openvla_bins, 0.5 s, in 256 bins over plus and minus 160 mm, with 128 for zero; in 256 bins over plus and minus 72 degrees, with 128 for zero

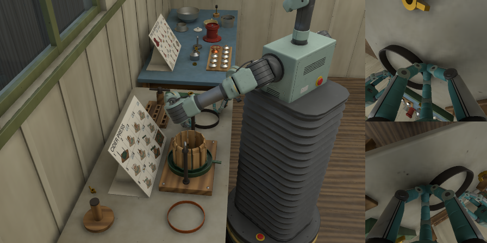R 201 -60 2064, -38 88 28, -71 -8 -70, 0, tips 0 -9 148, 7 1 147, -7 2 147. L 48 12 1973, 42 51 75, -69 72 -11, 0, tips 0 9 148, 7 -1 147, -7 -1 147. Base. Camera 1926, -2 -80 -60

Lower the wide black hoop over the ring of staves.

124 66 101 128 128 128 0 128 127 128 129 128 128 127 129 128 124 67 99 128 127 127 0 128 129 128 128 128 128 128 127 127 128 128 128
